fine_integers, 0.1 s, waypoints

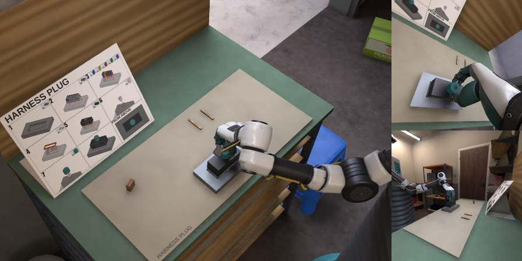R 577 -242 106, 1 0 -100, 55 -83 0, 23, tips 16 28 124, 24 66 125, 7 65 125, -10 43 56, -22 42 51. Base. Camera 607 535 1247, 5 -59 -80, -100 -9 1
57712,-24247,10590,-30080,-9048,-96,2251,1553,2823,12430,2376,6648,12550,655,6501,12540,-976,4271,5598,-2190,4163,5052,0,0,0

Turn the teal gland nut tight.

57630,-24213,10555,-31163,3723,10,831,1642,4056,12087,2251,5884,12363,600,5788,12340,-988,4247,5604,-2157,4166,5046,-37,-33,-12
